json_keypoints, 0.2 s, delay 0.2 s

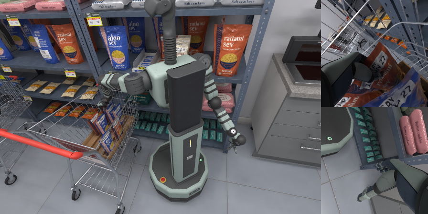R -213 -355 490, -19 -13 -97, 94 -30 -15, 81, tips 13 -10 103, 18 89 104, 3 90 105, -11 90 102. L 582 416 628, 9 -1 -100, -71 -70 -5, 6, tips 13 -27 105, 18 -45 106, 3 -45 105, -11 -41 102. Base. Camera -704 392 1631, 69 -28 -67, -44 -89 -8
{"right": {"points": [-190.5, -339.3, 607.1, -260.8, -339.6, 497.6, -166.0, -369.8, 483.0], "thumb": [12.5, -10.4, 103.3], "index": [17.7, 89.0, 104.3], "middle": [3.3, 89.6, 105.3], "ring": [-10.5, 89.9, 102.2]}, "left": {"points": [571.4, 417.9, 747.7, 572.9, 407.4, 627.5, 591.1, 425.4, 628.9], "thumb": [12.7, -27.1, 105.2], "index": [17.7, -45.4, 106.0], "middle": [3.4, -45.4, 105.1], "ring": [-11.4, -41.2, 102.5]}, "base": [0.0, 0.0, 0.000]}

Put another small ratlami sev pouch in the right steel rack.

{"right": {"points": [-190.6, -339.6, 606.9, -261.0, -339.8, 497.4, -166.1, -369.9, 482.8]}, "left": {"points": [571.4, 418.4, 752.6, 575.1, 409.8, 632.6, 589.2, 423.9, 633.7], "thumb": [12.4, -31.8, 104.1], "index": [17.5, -42.6, 105.1], "middle": [3.4, -43.6, 105.1], "ring": [-10.6, -38.4, 102.3]}}
